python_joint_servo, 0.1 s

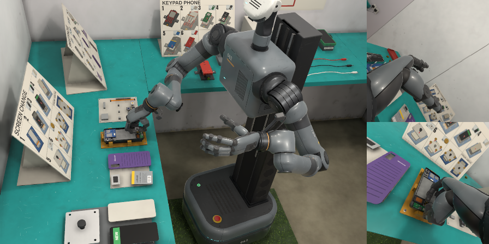R joints 28 31 -50 117 8 -102 80, 516 -84 29, -5 2 -100, 93 -36 -5, 0, tips 17 34 108, 25 55 108, 6 44 67, -13 41 60. L joints -28 26 49 139 -82 44 -123, 392 318 380, 60 -79 10, -80 -60 -1, 96, tips 17 13 122, 29 -106 123, 6 -107 125, -18 -107 121. Torso joints 593. Base. Camera 855 1019 1164, -33 -66 -68, -92 39 7
right.servo_j([0.494, 0.543, -0.876, 2.047, 0.147, -1.777, 1.397])
right.gripper.move(0.000)
right.move_thumb(0.017, 0.034, 0.108)
right.move_index(0.025, 0.055, 0.108)
right.move_middle(0.006, 0.044, 0.067)
right.move_ring(-0.013, 0.041, 0.060)
left.servo_j([-0.484, 0.445, 0.857, 2.434, -1.431, 0.760, -2.140])
left.gripper.move(0.096)
left.move_thumb(0.017, 0.013, 0.122)
left.move_index(0.029, -0.106, 0.123)
left.move_middle(0.006, -0.107, 0.125)
left.move_ring(-0.018, -0.107, 0.121)
torso.move(0.593)
base.move(0.000, 0.000, 0.000)

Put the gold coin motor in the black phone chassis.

right.servo_j([0.494, 0.543, -0.877, 2.045, 0.147, -1.776, 1.397])
right.gripper.move(0.003)
right.move_thumb(0.017, 0.031, 0.108)
right.move_index(0.025, 0.058, 0.109)
left.servo_j([-0.484, 0.446, 0.856, 2.434, -1.432, 0.760, -2.139])
